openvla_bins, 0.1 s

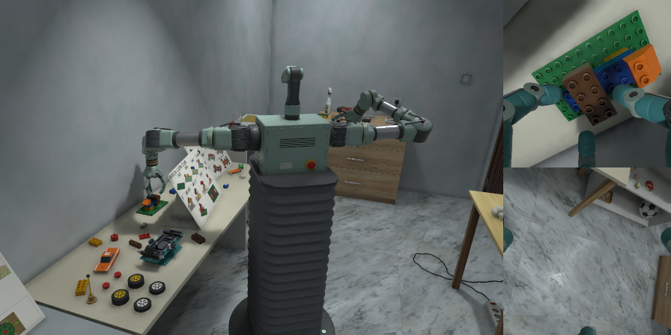R 473 -193 1890, -40 58 71, 55 -47 70, 142, tips 0 -82 147, 71 41 147, -71 41 147. L -516 128 1880, -3 95 31, -33 28 -90, 55, tips 0 36 146, 30 -18 146, -31 -18 146. Base. Camera 901, 2 -93 -37

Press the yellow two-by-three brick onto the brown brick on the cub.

128 128 128 128 128 128 255 128 128 128 128 128 128 128 128 128 118 117 119 124 140 135 86 128 130 129 133 125 129 123 125 129 128 128 128
